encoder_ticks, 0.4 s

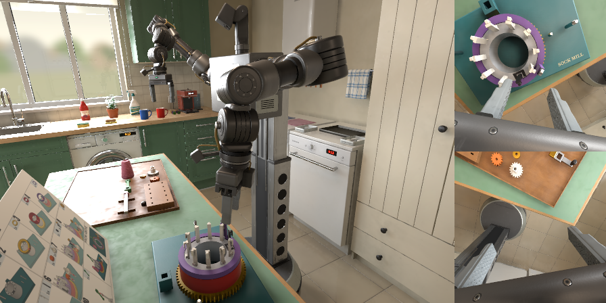R joints -38 146 61 137 -61 31 160, 372 -228 346, 0 0 -100, 50 -87 0, 110. L joints 110 70 -121 84 -73 11 -124, 477 585 161, 8 -8 -99, -74 -67 0, 55. Torso joints 845. Base. Camera 743 1053 482, -47 -83 -31, -86 50 -4
1619,3709,2742,3604,1355,2400,3864,110,3296,2843,668,2999,1220,2178,633,55,845,0,0,2048

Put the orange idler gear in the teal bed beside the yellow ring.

1619,3707,2741,3604,1354,2399,3862,110,3297,2842,669,3001,1219,2178,635,55,845,0,0,2041
